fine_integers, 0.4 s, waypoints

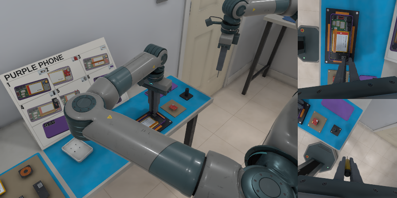R 463 -287 999, 0 0 -100, 37 -93 0, 14. L 559 34 885, 0 0 -100, 98 21 0, 10. Base. Camera 83 537 1545, 53 -53 -66, -70 -71 0
46252,-28734,99929,30837,5921,-12,1408,55875,3414,88538,-19685,-24481,-22,988,0,0,0

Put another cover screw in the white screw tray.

46249,-28712,99944,30834,5919,-12,12,55443,3562,88487,-28876,-12361,-28,1051,0,-7,-1
